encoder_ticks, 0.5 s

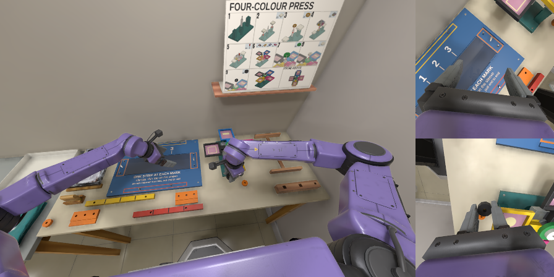R joints 83 52 80 122 49 95 -63, 402 -156 936, 1 0 -100, 96 28 1, 31. L joints 78 55 88 106 71 58 -28, 532 128 964, 25 -47 -85, -88 -47 0, 94. Torso joints 826. Base. Head -8 49. Camera 127 -11 1539, 65 -10 -75, -15 -99 0
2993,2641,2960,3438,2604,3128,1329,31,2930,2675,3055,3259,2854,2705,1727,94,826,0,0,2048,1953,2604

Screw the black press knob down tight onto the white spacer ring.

3076,2576,2975,3183,2700,3148,1117,0,2930,2676,3054,3260,2854,2705,1728,94,826,0,0,2048,1953,2605
